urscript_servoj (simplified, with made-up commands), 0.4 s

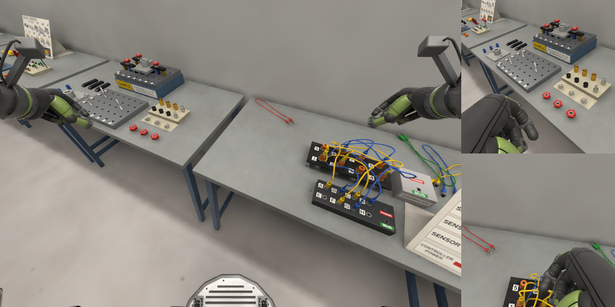R joints 38 60 -2 122 55 -101 75, 465 -354 343, 30 36 -88, 77 -64 0, 11, tips 18 29 107, 17 66 108, 7 44 74, -10 40 66, -21 39 59. L joints 37 58 0 122 53 -102 73, 466 363 338, 30 -36 -89, -76 -64 0, 10, tips 17 -29 107, 18 -64 108, 6 -43 74, -10 -40 66, -22 -39 60. Torso joints 453. Base. Head 0 48. Camera 98 3 620, 67 0 -74, 0 -100 0
right: servoj([0.6684, 1.0545, -0.0339, 2.1292, 0.9664, -1.7545, 1.3064])
right: rq_move(226)
right: set_thumb([0.018, 0.029, 0.107])
right: set_index([0.017, 0.066, 0.108])
right: set_middle([0.007, 0.044, 0.074])
right: set_ring([-0.010, 0.040, 0.066])
right: set_little([-0.021, 0.039, 0.059])
left: servoj([0.6534, 1.0166, -0.0030, 2.1219, 0.9309, -1.7845, 1.2741])
left: rq_move(229)
left: set_thumb([0.017, -0.029, 0.107])
left: set_index([0.018, -0.064, 0.108])
left: set_middle([0.006, -0.043, 0.074])
left: set_ring([-0.010, -0.040, 0.066])
left: set_little([-0.022, -0.039, 0.060])
set_torso([0.453])
set_base([0.000, 0.000, 0.0000])
set_head([0.0007, 0.8387])

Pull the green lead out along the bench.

right: servoj([0.6645, 1.0554, -0.0302, 2.1273, 0.9679, -1.7517, 1.3042])
right: rq_move(225)
right: set_index([0.018, 0.066, 0.107])
right: set_ring([-0.010, 0.040, 0.065])
left: servoj([0.6577, 1.0154, -0.0074, 2.1232, 0.9294, -1.7873, 1.2760])
left: rq_move(228)
left: set_index([0.017, -0.064, 0.107])
left: set_little([-0.021, -0.039, 0.060])
set_base([0.039, -0.035, -0.1347])
set_head([-0.0010, 0.8372])
